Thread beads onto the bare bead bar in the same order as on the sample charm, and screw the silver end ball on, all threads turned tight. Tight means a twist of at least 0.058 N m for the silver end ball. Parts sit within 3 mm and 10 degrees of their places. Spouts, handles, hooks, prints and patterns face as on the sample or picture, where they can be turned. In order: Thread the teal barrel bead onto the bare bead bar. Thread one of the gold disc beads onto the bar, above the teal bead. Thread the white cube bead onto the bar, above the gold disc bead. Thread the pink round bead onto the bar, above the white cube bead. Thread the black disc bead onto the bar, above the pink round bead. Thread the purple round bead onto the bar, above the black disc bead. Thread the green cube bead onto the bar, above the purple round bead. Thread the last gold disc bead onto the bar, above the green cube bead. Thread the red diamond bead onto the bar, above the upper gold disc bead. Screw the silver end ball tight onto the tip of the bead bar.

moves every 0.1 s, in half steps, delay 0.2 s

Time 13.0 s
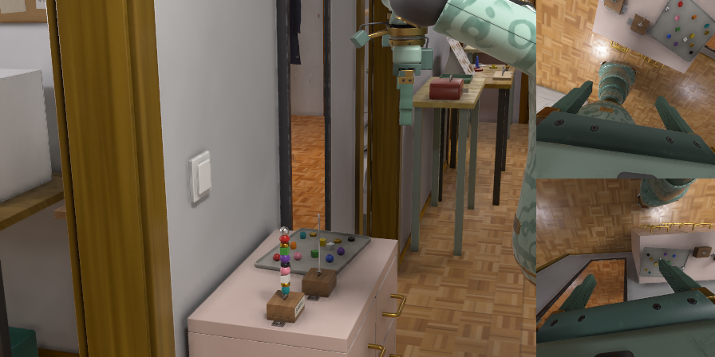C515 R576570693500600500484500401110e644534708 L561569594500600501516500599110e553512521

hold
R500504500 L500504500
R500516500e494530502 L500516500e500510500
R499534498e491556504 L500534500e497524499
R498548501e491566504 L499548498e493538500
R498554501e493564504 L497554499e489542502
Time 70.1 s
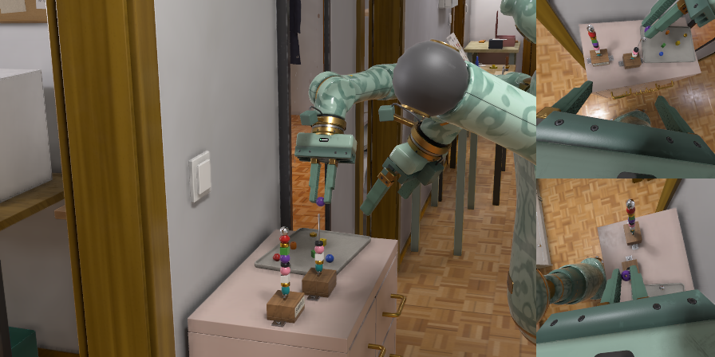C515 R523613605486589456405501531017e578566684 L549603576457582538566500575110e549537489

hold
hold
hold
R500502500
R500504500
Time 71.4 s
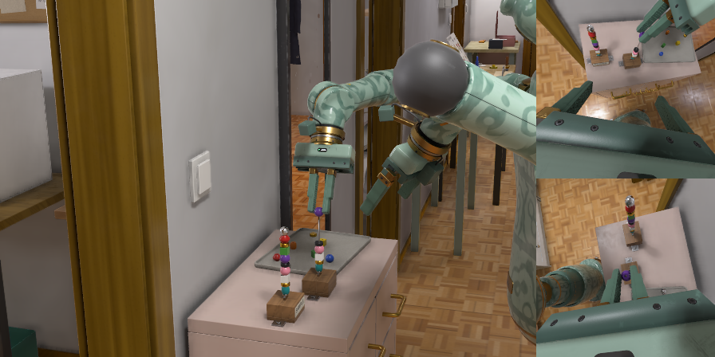C515 R522617604486588455405501531017e577568683 L549603576457582538566500575110e549537489

R500546500
R500550500501502502500
R500540500
R500524500500500500511
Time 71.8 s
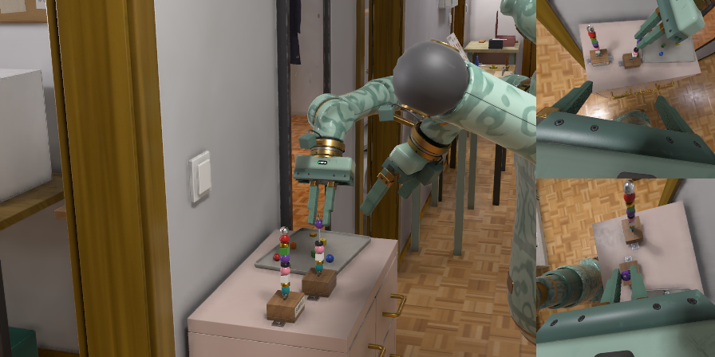C515 R522623604486588455405501531017e577571683 L549603576457582538566500575110e549537489

R502512499
hold
hold
R502496503
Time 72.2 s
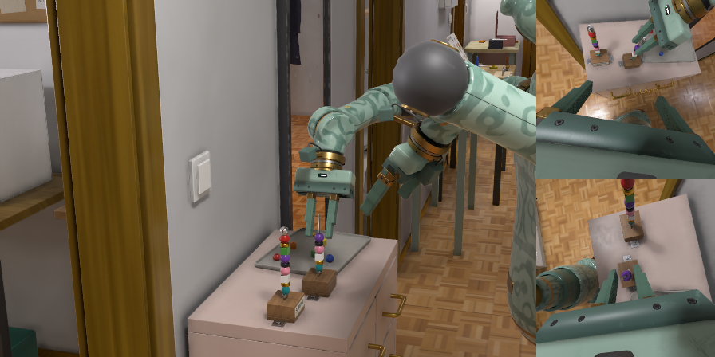C515 R522630604486588456405501532028e577574683 L549603576457582538566500575110e549537489

R507496517
R512494536500498500495
R516496557500490500500
R517500568500480500500
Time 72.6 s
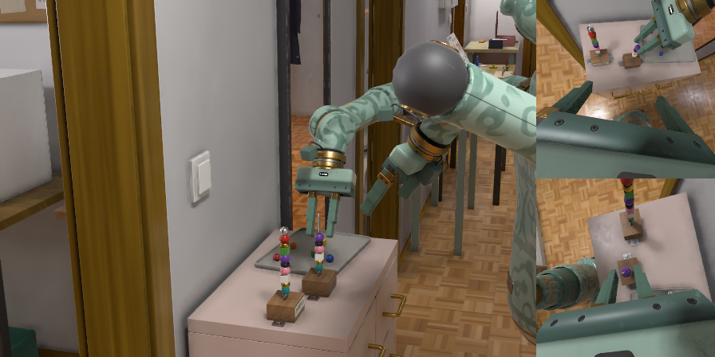C515 R523630606486588456405501531028e578574684 L548603576457582538566500575110e549537489

R512510569500472500500
R504518564500468500500
R499524563500466500500
R498524562502464499500
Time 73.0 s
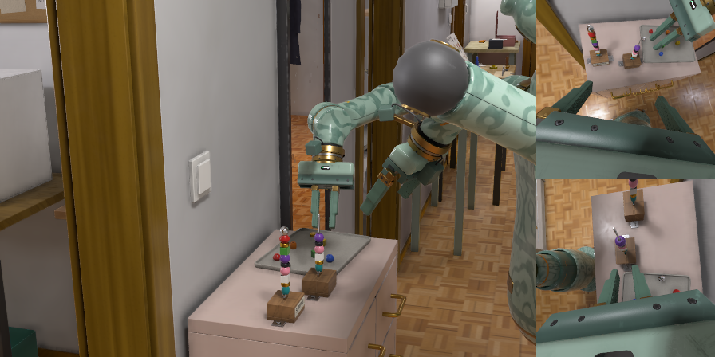C515 R526631621493588453401500516023e585574691 L549603576457582538566500575110e549537489

R498526562503464501500
R497526560501464502500
R498530559500464500500
R499534556500466500500
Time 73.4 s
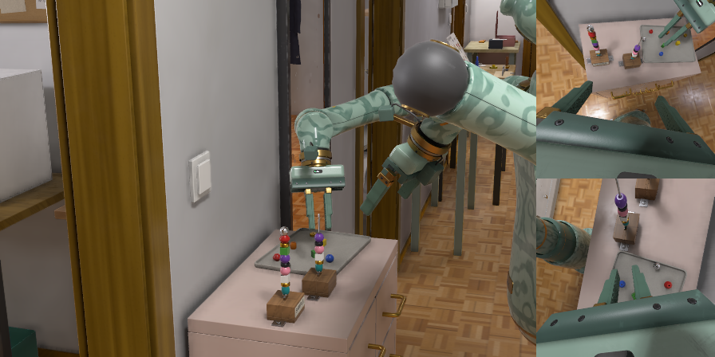C515 R525636634505588453401500490023e586575692 L549603576457582538566500575110e549537489

R498538547503472501500
R497538535503482501500
R499534520501490502500
R502526506
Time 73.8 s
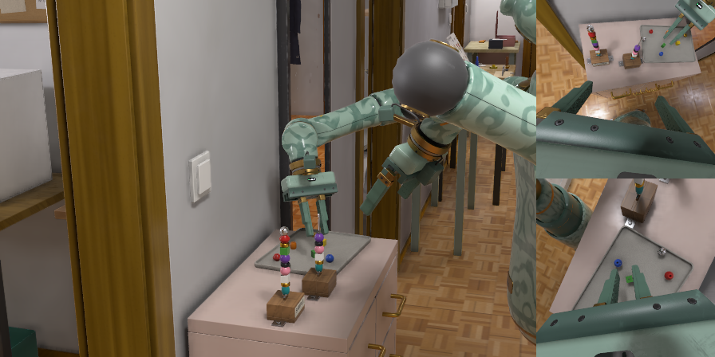C515 R524644645516588456405500468023e584577690 L549603576457582538566500575110e549537489

R501512502
R500502500
hold
hold
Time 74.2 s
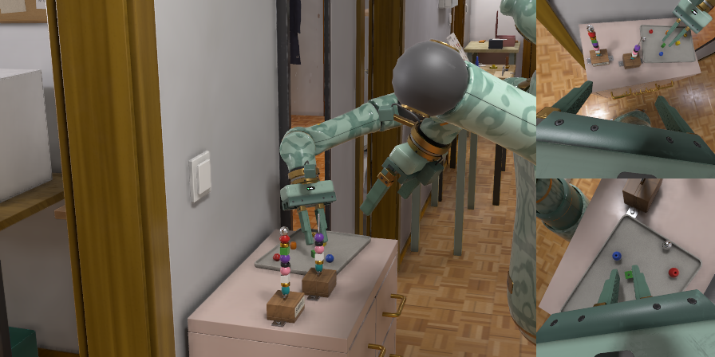C515 R524648647516588456406500465023e583580688 L549603576457582538566500575110e549537489

R500514500
R497528499
R497528499
R500520500
R503512501
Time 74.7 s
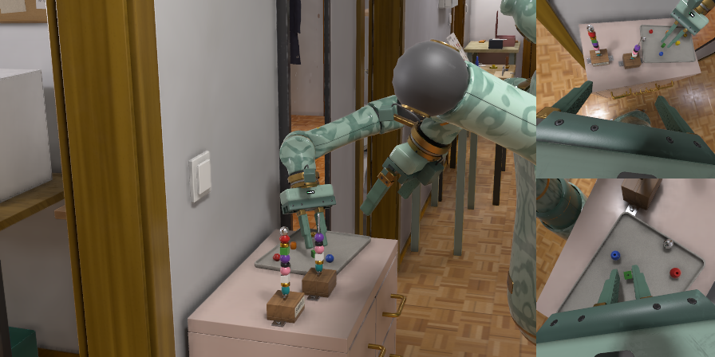C515 R524651647516588456406500465023e582582688 L549603576457582538566500575110e549537489

hold
hold
R500498500502500499487
hold
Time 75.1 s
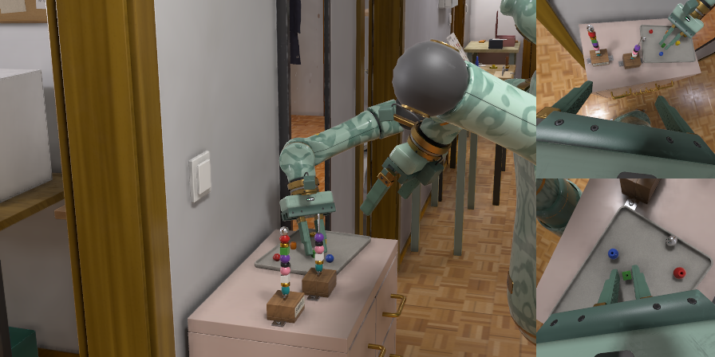C515 R524654647516588456406500465023e582583687 L549603576457582538566500575110e549537489

R500498500500500500500
R500500500500500500495
hold
hold
R502496499
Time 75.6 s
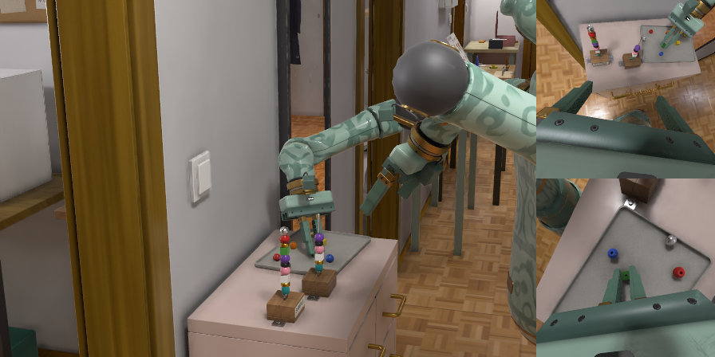C515 R524654647517589457406501465014e582583687 L549603576457582538566500575110e549537489

R502480499
R501460497498502501500
R501434490498514501500
R499414481500526500500
R500410464499530498500
